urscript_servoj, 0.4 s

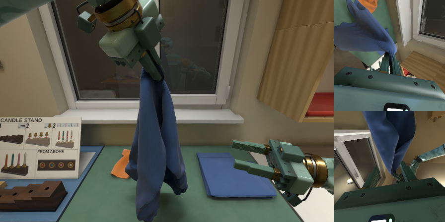R joints 27 61 -12 122 147 -46 128, 460 -176 1112, 32 95 3, -94 32 -8, 59. L joints 131 24 -75 91 128 -101 157, 513 21 1300, 52 -37 -77, 59 -49 64, 5. Torso joints 284. Base. Head 0 24. Camera 181 0 1354, 91 0 -41, 0 -100 0
servoj([0.4658, 1.0566, -0.2153, 2.1251, 2.5704, -0.8021, 2.2282]) # right
rq_move(119) # right
servoj([2.2915, 0.4186, -1.3070, 1.5895, 2.2298, -1.7691, 2.7363]) # left
rq_move(243) # left
set_torso([0.284])
set_base([0.000, 0.000, 0.0000])
set_head([-0.0004, 0.4220])

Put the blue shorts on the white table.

servoj([0.2897, 0.8475, -0.0966, 2.1601, 2.4683, -0.8270, 1.9488]) # right
servoj([2.2899, 0.4198, -1.3077, 1.5926, 2.2268, -1.7676, 2.7378]) # left
rq_move(255) # left
set_torso([0.285])
